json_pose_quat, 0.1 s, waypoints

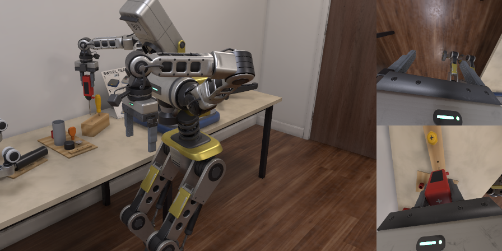R 107 -652 945, 1 1 -100, -65 76 0, 42. L 388 382 1087, 0 0 -100, 0 -100 0, 110. Base. Camera 872 1235 1528, -56 -74 -38, -80 60 2
{"right": {"position": [0.107, -0.652, 0.945], "rotation": [0.005, -0.348, 0.938, 0.002], "gripper": 0.042}, "left": {"position": [0.388, 0.382, 1.087], "rotation": [0.000, 1.000, 0.001, 0.001], "gripper": 0.110}, "base": [0.000, 0.000, 0.000]}

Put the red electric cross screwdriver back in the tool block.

{"right": {"position": [0.095, -0.661, 0.936], "rotation": [0.004, -0.335, 0.942, 0.001], "gripper": 0.032}}
